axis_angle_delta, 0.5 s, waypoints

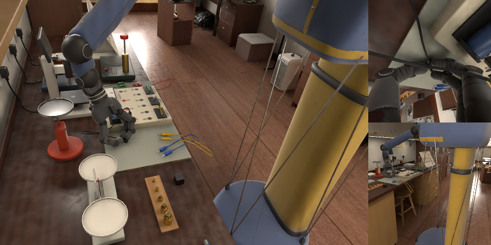R 719 -41 779, -40 21 -89, -71 -68 16, 6, tips 0 -15 158, 15 13 160, -15 13 160. Base. Camera 733 730 1431, -24 -77 -59, -97 23 9

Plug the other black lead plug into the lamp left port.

position: 0.0 0.1 3.6; rotation: 0.25 0.97 0.01 3.7; gripper: 0.0; thumb: 0.0 0.8 -0.4; index: 0.0 -0.7 -0.3; middle: 0.0 -0.7 -0.2
base: 0.0 0.1 0.0
